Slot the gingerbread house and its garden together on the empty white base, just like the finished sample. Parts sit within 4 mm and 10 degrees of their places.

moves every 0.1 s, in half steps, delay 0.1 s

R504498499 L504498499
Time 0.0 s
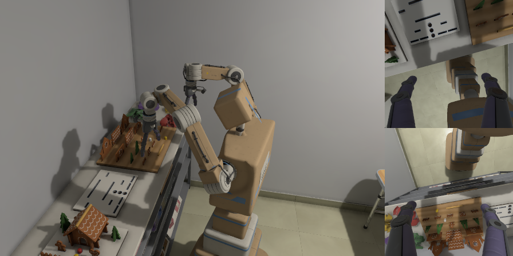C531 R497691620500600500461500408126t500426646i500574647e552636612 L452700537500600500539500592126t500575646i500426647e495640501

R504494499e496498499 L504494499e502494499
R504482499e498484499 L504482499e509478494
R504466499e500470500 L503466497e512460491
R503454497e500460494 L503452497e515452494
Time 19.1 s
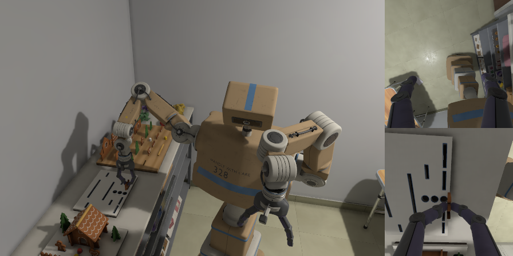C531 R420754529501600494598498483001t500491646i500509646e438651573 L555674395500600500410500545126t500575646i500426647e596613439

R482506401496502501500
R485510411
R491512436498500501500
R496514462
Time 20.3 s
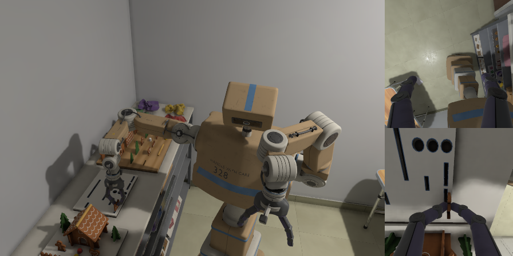C531 R413759502501600491598497482001t500491646i500509646e424676558 L555674395500600500410500545126t500575646i500426647e596613439

R499504502
R502504501
R502504501
R502504501
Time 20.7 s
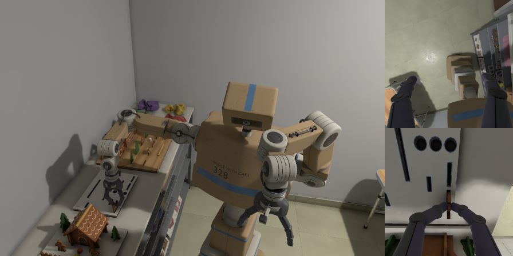C531 R412761503501600491598497482001t500491646i500509646e424676558 L555674395500600500410500545126t500575646i500426647e596613439

R503502503
R503502505502500499500
R503502503506500500500
R502504499510500499500e491536473
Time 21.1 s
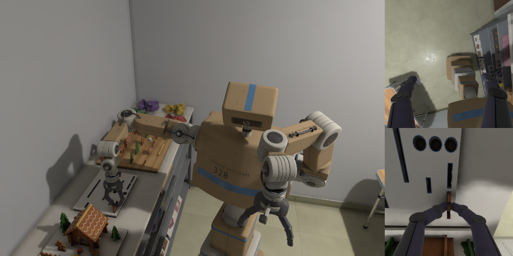C531 R412763503501600492598497482001t500491646i500509646e424677557 L555674395500600500410500545126t500575646i500426647e596613439

R505506495512500497500e489528466
R503504495510500497500e489510468
Re491496482
R502496501502500501500
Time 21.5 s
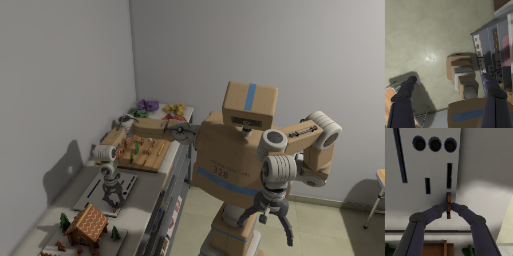C531 R411764502503600499598497482001t500491646i500509646e422681552 L555674395500600500411500545126t500575646i500426647e596612439

hold
hold
Rt500508497i500488495
Rt500503499i500496499
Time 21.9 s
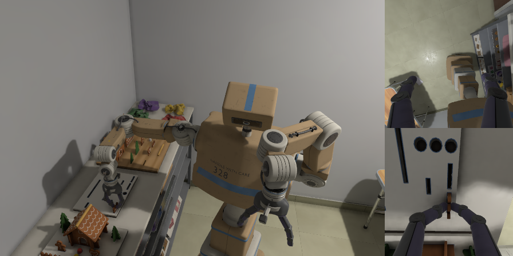C531 R411764502503600500598498482001t500491646i500509646e422681551 L555674395500600500410500545126t500575646i500426647e596613439

Rt500499500i500501500
Rt500497500i500503500
Rt500495500i500505500
Rt500491500i500509500
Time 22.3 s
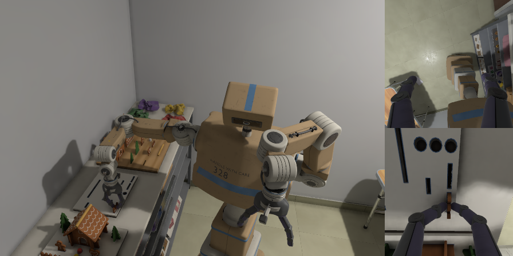C531 R411764502502600500598498482006t500488646i500511647e422681551 L555674395500600500410500545126t500575646i500426647e596613439

Rt500493500i500507500
Rt500496500i500504500
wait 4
R502494501
R502484499e497492497
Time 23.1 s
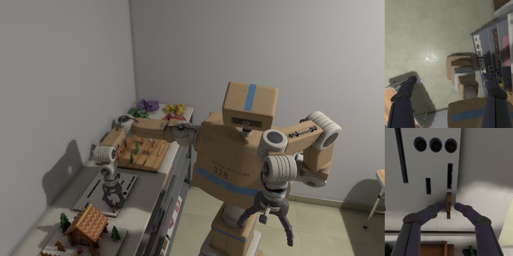C531 R411764502503600500598498482020t500481646i500518647e422681551 L555674395500600500410500545126t500575646i500426647e596613439

R504474499e499480498 Le495502497
R504470501e499476498 Le491504498
R502470501e499478498 Le492504500
R502468501e499476496 Le492502500
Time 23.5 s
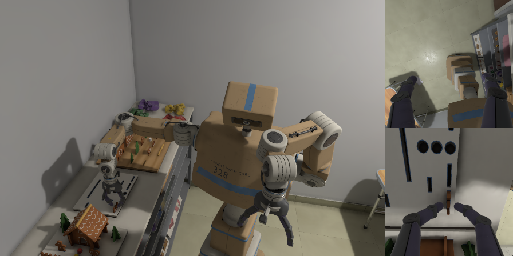C531 R412760502502600500598498482020t500481646i500518647e422677551 L555674395500600500411500545126t500575646i500426647e596613439

R502470501e499474496 Le494502500
R502472499e501474496
R502474501e501478498
R503484503e501484498
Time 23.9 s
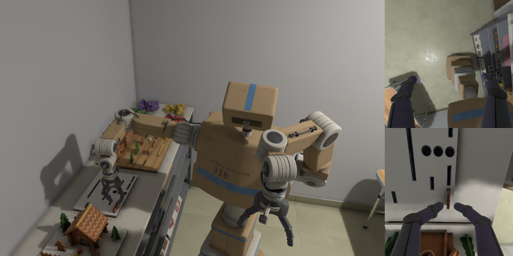C531 R411754502502600500598498482020t500481646i500518647e422672551 L555674395500600500411500545126t500575646i500426647e596612439

hold
hold
hold
R497486490
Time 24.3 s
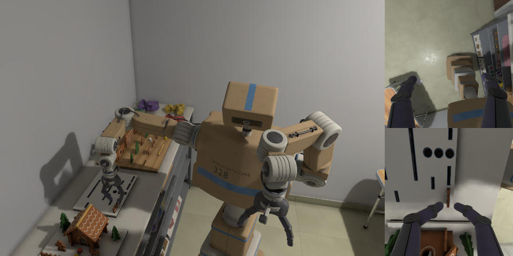C531 R411753503502600500598498482020t500481646i500518647e422671552 L555674395500600500411500545126t500575646i500426647e596613439

R493474481
R490464470500498500500
R485454460
R485452458501498502500
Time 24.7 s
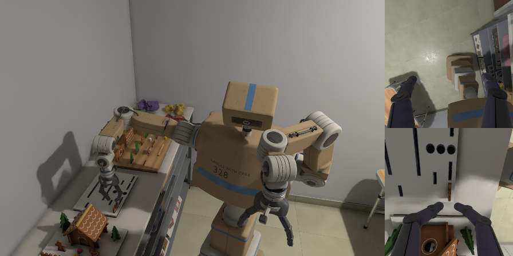C531 R410750500503600500598497482020t500481646i500518647e421667547 L555674395500600500410500545126t500575646i500426647e596613439

R485452460
R488462470
R492472479
R499486490499498502500
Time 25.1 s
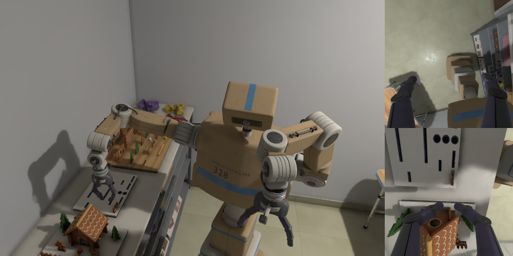C531 R406739490502600500599498483020t500481646i500518647e421659538 L555674395500600500411500545126t500575646i500426647e596612439

hold
R502496501
hold
hold
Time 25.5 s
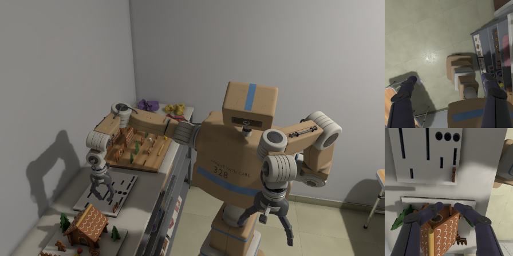C531 R405738488501600500599499484020t500481646i500518647e421658537 L555674395500600500410500545126t500575646i500426647e596612439

B496499500
B490497500
B484494500
B477491500
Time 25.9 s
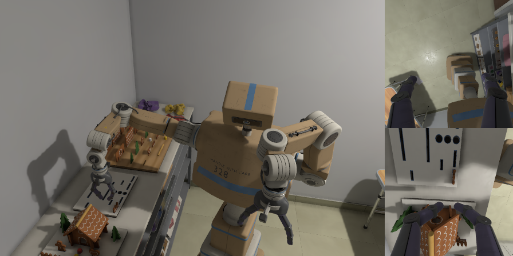C531 R406738491501600500599499484020t500481646i500518647e422658540 L555674397500600500410500545126t500575646i500426647e597612441

B469489500
B463488499
B457485499
B453483499
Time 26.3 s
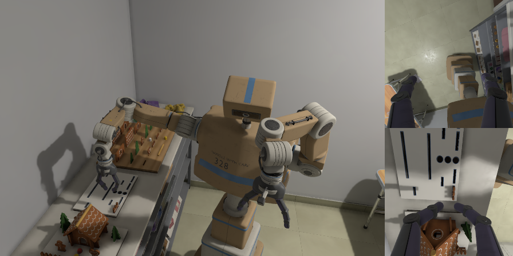C531 R407738507501600500599499484020t500481646i500518647e423658554 L557674413500600500411500545126t500575646i500426647e599612455

B448482499
B444481500
B439479500
B438478499
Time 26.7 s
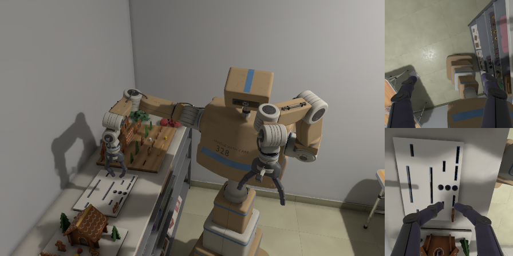C531 R410738528501600500599499484020t500481646i500518647e427658578 L559674434500600501411500545126t500575646i500426647e601612479

B435477499
B433477499
B433477499
B433476499
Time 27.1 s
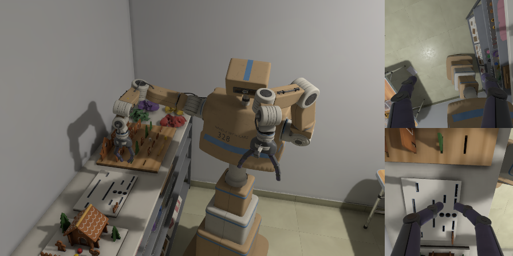C531 R414738563501600500599499483020t500481646i500518647e430658608 L564674468500600500411500545126t500575646i500426647e605612508

B434477499
B436478499
B439479499
B442480499
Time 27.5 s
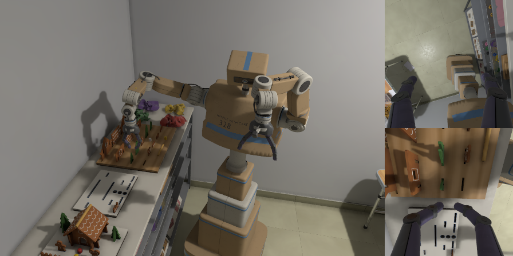C531 R418738593501600500599499483020t500481646i500518647e435658638 L567674499500600500411500545126t500575646i500426647e609612539

B445481499
B450482499
B455484499
B462487500
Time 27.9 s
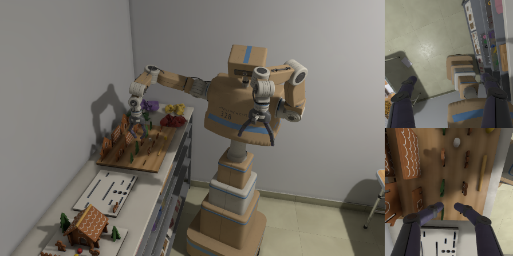C531 R422738618501600500599499483020t500481646i500518647e438658664 L570674523500600500411500546126t500575646i500426647e612613564

B467489500
B473490500
B480493500
B487496500
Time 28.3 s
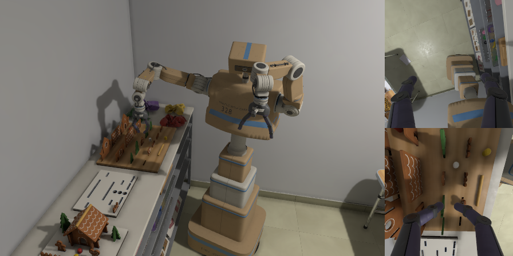C531 R424738632501600500599499483020t500481646i500518647e440658679 L572674537500600500411500546126t500575646i500426647e614613579

hold
hold
hold
hold
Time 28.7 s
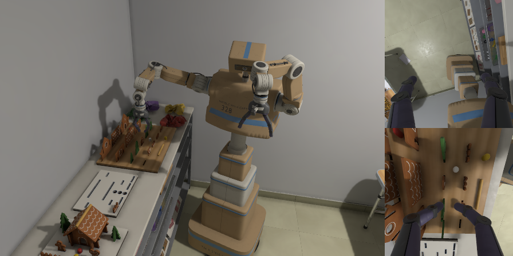C531 R424738635501600500598499483020t500481646i500518647e441658683 L573674539500600500411500546126t500575646i500426647e614613583

hold
hold
hold
hold
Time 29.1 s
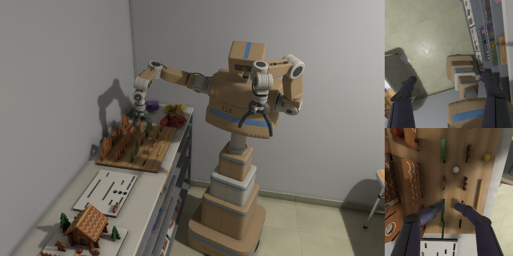C531 R424738635501600500599499483020t500481646i500518647e441658684 L573674540500600500411500546126t500575646i500426647e615612583

hold
hold
R495498489
R487500473
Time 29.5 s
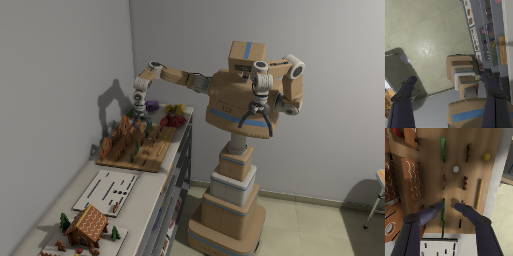C531 R424738634501600500598499483020t500481646i500518647e441658683 L573674539500600500411500546126t500575646i500426647e615612583

R480504458501500502500
R476510450
R482516463
R491518482499500502500
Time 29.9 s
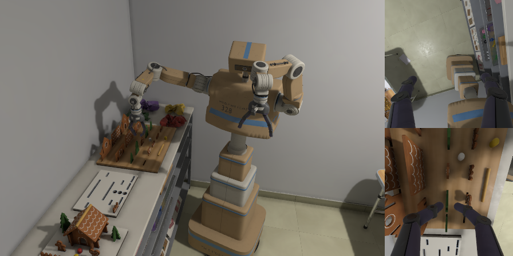C531 R419740625501600501598499483020t500481646i500518647e441656672 L573674539500600500411500546126t500575646i500426647e615612583

R498510494
R502502499
hold
hold
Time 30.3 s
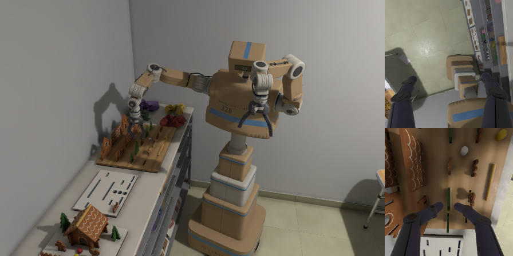C531 R418743623500600500598500483020t500481646i500518647e441657669 L573674540500600500411500546126t500575646i500426647e615612583

R502496493
R501496487
R500496485
R501496487
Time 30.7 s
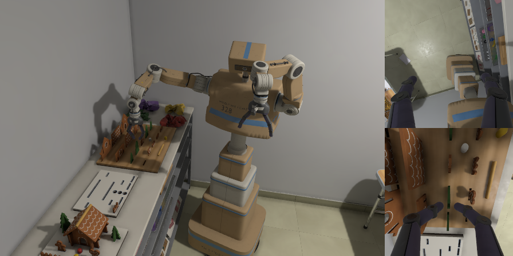C531 R417743621500600500598500483020t500481646i500518647e441657667 L573674539500600500411500546126t500575646i500426647e615612583

R502496493
hold
hold
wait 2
R504512501
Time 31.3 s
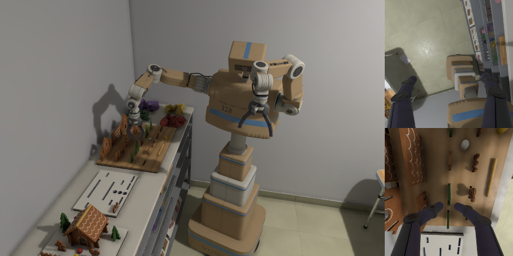C531 R417743620500600500598500483020t500481646i500518647e442657665 L573674539500600500411500546126t500575646i500426647e615612583

R504530501
R503542503500498500500
R503548503
R502550501e494538493
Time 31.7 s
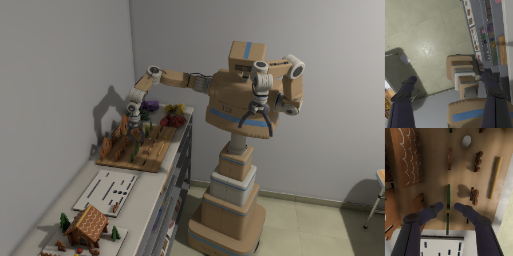C531 R417749620500600500599500483020t500481646i500518647e441660665 L573674539500600500411500546126t500575646i500426647e615612583

R502548501e494542493
R502540501
R504528501
R504514501
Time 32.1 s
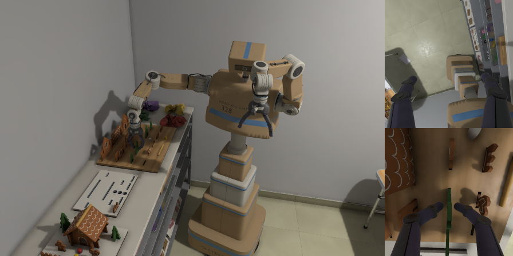C531 R417760620500600500599500484020t500481646i500518647e440668663 L573674539500600500411500546126t500575646i500426647e615612583

hold
hold
hold
hold
Rt500505500i500494500
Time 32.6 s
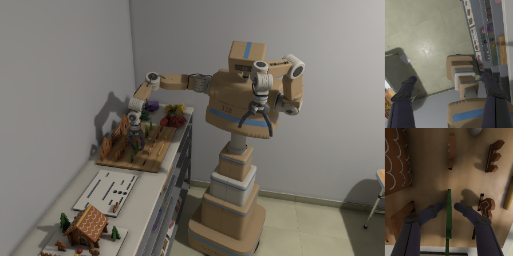C531 R417763620500600500599500484020t500481646i500518647e440669663 L573674539500600500411500546126t500575646i500426647e615612583

hold
Rt500505500
Rt500505500i500494500
Rt500505500i500494500
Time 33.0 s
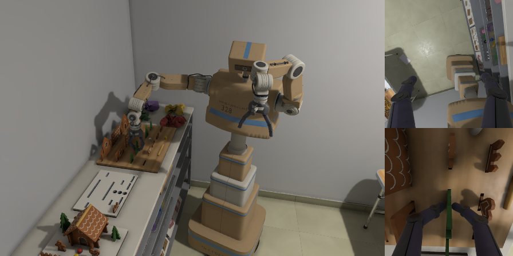C531 R417763620500600500599500484010t500486646i500513647e440669663 L573674539500600500411500546126t500575646i500426647e615612583

Rt500505500i500494500
Rt500501500i500498499
Rt500504498i500492496
Rt500508496i500486493
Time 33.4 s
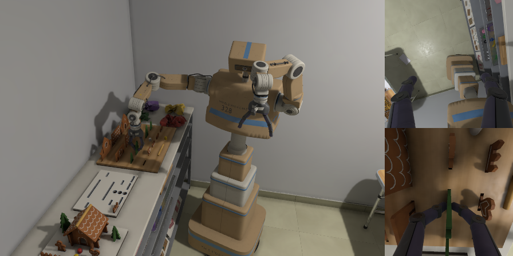C531 R417762620500600500599500484004t500489647i500510648e440669663 L573674539500600500411500546126t500575646i500426647e615612583

Rt500511495i500483492
R504492501t500511495
R504476501
R502458501
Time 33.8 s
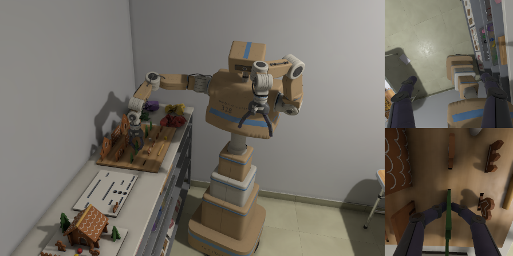C531 R417762620500600500599500484001t500490646i500508646e440669664 L573674539500600500411500546126t500575646i500426647e615612583

R502432501
R504410501
R504398501
R504392501e516440492
